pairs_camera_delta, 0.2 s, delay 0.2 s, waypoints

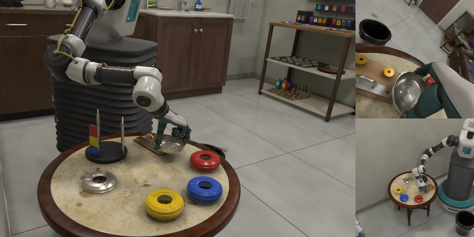R -23 81 1036, -5 92 39, 82 -18 54, 92, tips 15 -8 124, 24 100 126, 6 99 126, -10 41 58, -21 40 52. Base. Camera 1030, 6 -92 -38

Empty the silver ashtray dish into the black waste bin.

position x=+54 y=-47 z=+68 rotation rx=+0.0 ry=+0.9 rz=+0.2 grip=-15 thumb thumb_x=+0 thumb_y=+22 thumb_z=+3 index index_x=-1 index_y=-11 index_z=+3 middle middle_x=+0 middle_y=-11 middle_z=+0 ring ring_x=+0 ring_y=+0 ring_z=+0 little little_x=+1 little_y=+0 little_z=+0 | base forward=+0 left=+0 turn_left=+0.0
